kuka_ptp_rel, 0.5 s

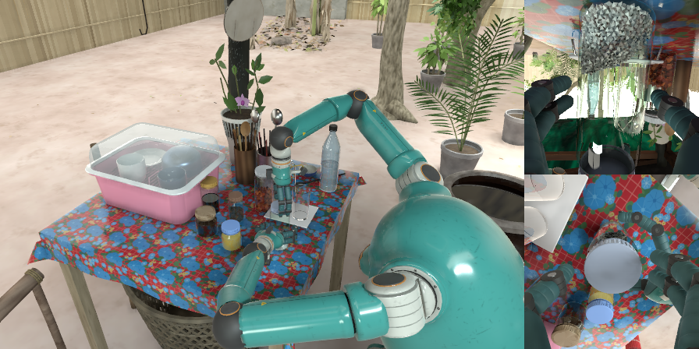R joints 144 66 -103 106 -63 79 116, 479 -139 176, 0 0 -100, -60 80 0, 80, tips 0 -49 145, 12 48 147, -12 48 146. L joints 94 48 -80 104 -50 9 34, 479 -136 78, 7 -95 -29, 100 8 0, 83, tips 0 51 146, 12 -50 146, -12 -49 147. Torso joints 387. Camera 94 817 886, 37 -78 -50, -91 -42 -1

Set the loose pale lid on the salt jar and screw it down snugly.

R: PTP_REL {A1 3.31, A2 1.90, A3 2.11, A4 -1.44, A5 2.75, A6 4.21, A7 0.51}
R: GRIP(80.7)
L: PTP_REL {A1 -1.43, A2 3.33, A3 1.73, A4 2.44, A5 0.49, A6 1.49, A7 -0.78}
L: GRIP(84.3)
